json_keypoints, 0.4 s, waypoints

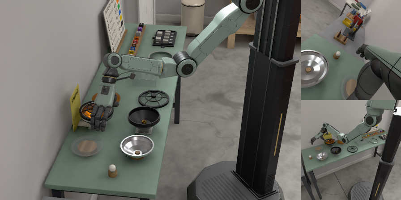R 756 -27 174, 0 0 -100, 69 72 0, 115, tips 19 -44 126, 27 155 126, 5 156 127, -16 157 123. Base. Camera 1364 1588 1404, -38 -75 -55, -89 45 -1
{"arm": {"points": [756.0, -26.6, 294.0, 709.1, -75.9, 174.2, 802.3, 22.0, 173.7], "thumb": [19.4, -44.0, 125.7], "index": [27.4, 155.5, 126.0], "middle": [4.9, 155.7, 126.9], "ring": [-16.4, 156.6, 122.6]}, "base": [0.0, 0.0, 0.000]}

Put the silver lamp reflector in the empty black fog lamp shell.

{"arm": {"points": [753.1, -24.1, 234.1, 705.7, -72.8, 114.3, 800.1, 23.9, 113.9], "thumb": [19.3, -44.1, 125.6], "index": [27.3, 155.0, 126.2], "middle": [5.0, 155.7, 126.8], "ring": [-16.3, 156.7, 122.5]}}
